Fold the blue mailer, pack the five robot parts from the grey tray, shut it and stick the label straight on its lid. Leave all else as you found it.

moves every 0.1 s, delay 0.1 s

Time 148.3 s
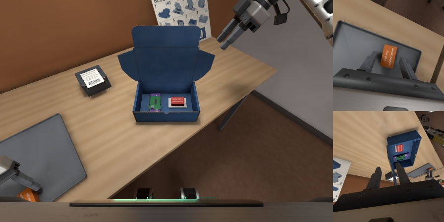C554 R548556361450587500500500400040e596532296 L397613250534588468432500427061e377533203 E500555

L501506499
hold
L500500500
L500500500500500500460
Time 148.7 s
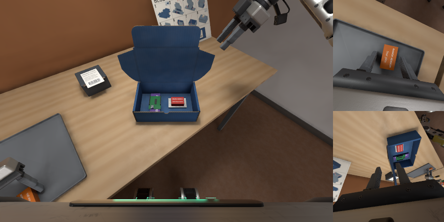C554 R548556361450587500500500400040e596532296 L397615249534588467431500427061e377533203 E500555

L500500500500500500460
L500500500500500500460
L500500500500500500490
L500500500500500500490
L500500500500500500490
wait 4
L501488501
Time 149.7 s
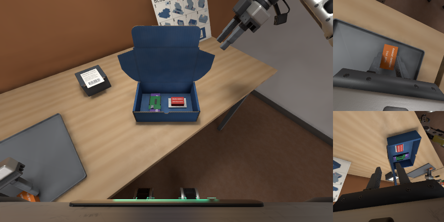C554 R548556361450587500500500400040e596532296 L397615249534588467431500427035e377533203 E500555

L502474503
L508459510e503501493
L516450518500497500500e500501500
L525453530500485500500e496502510
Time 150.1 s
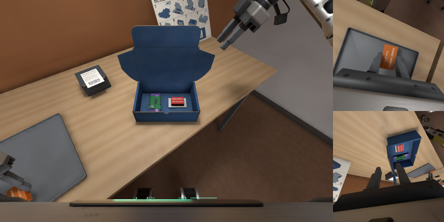C554 R548556361450587500500500400040e596532296 L401599254534589469433500426035e378532201 E500555

L534462541500472499500e493502516
L539474549500463499500e492503521
L542483553500459499500e491499525
L543490554500458499500e491498529
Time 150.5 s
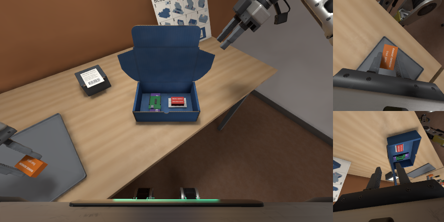C554 R548556361450587500500500400040e596532296 L416587273545589488475500403035e375533210 E500555

L544494554500458499500
L541496552501459499500
L538497551501461500500
L536497550501464500500
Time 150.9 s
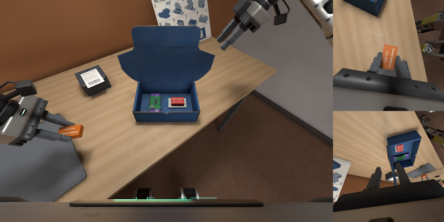C554 R548557361450587500500500400040e596532296 L433585295543589515534500406035e371529226 E500555

L536497548501466499500
L537498544501468499500
L538498535501470500500
L539498527501472500500
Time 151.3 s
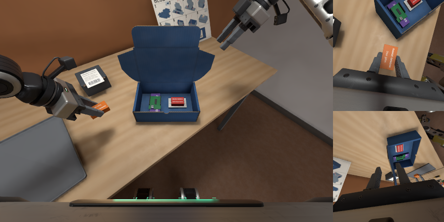C554 R548557361450587500500500400040e596532296 L449584313531589534573501431035e374523254 E500555

L540498522501472499500e526502563
L542499516500469499500e535516566
Re500500500 L544499510500465499500e548523567
L548498513501466499500e561520565
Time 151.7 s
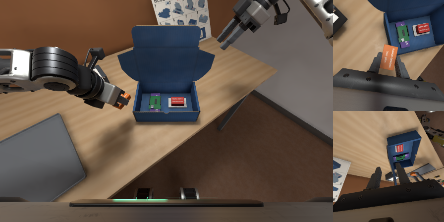C554 R548556361450587500500500400040e596532296 L467583320513589544596500471035e389527282 E500555

L552499521501470499500e570511558
L556501525500480500500e571506546
L558501527500491500500e567502533
L558504527
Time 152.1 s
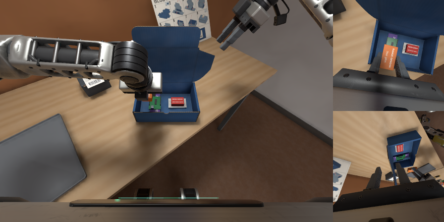C554 R548556361450587500500500400040e596532296 L490583330499589546600501501035e418530302 E500555

L557507527
L550519524
L538534520
L522542513e524519499
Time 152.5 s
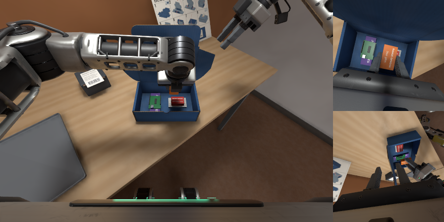C554 R548556361450587500500500400040e596532296 L511591340499589546600500502035e440536306 E500555

L508540506
L500531502
L498523501
L499515501
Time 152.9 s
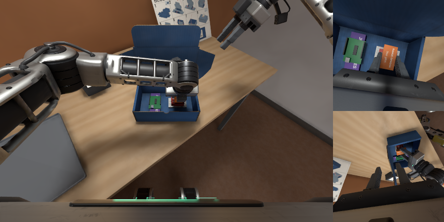C554 R548556361450587500500500400040e596532296 L513605342499588547600500501035e444542305 E500555

L500510500500501500513
L499505500
L499502500
hold
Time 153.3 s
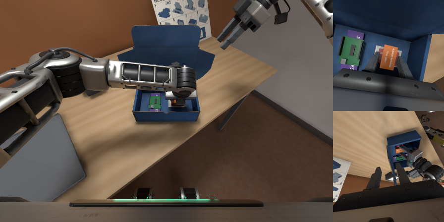C554 R548556361450587500500500400040e596532296 L513608342500588547600500500048e444544305 E500555

hold
L500486500
L500469500
L499454499e495473505
L495448497
